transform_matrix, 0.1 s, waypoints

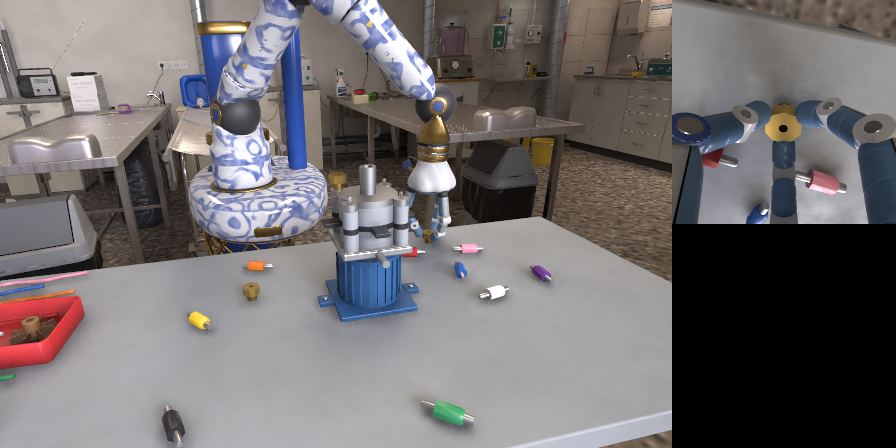R 343 356 825, 0 0 -100, 36 93 0, 21, tips 0 -19 146, 16 9 146, -16 9 147. Base. Camera 1085 -8 1160, -91 21 -36, 23 97 -3
matrix: -0.935 0.356 0.000 0.343 0.356 0.935 -0.002 0.356 -0.001 -0.002 -1.000 0.825; gripper: 0.021; thumb: 0.000 -0.019 0.146; index: 0.016 0.009 0.146; middle: -0.016 0.009 0.147
base: 0.000 0.000 0.000

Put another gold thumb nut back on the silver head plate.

matrix: -0.981 0.192 0.002 0.364 0.192 0.981 -0.009 0.342 -0.004 -0.008 -1.000 0.910; gripper: 0.006; thumb: 0.000 -0.010 0.142; index: 0.005 0.003 0.140; middle: -0.003 0.002 0.140
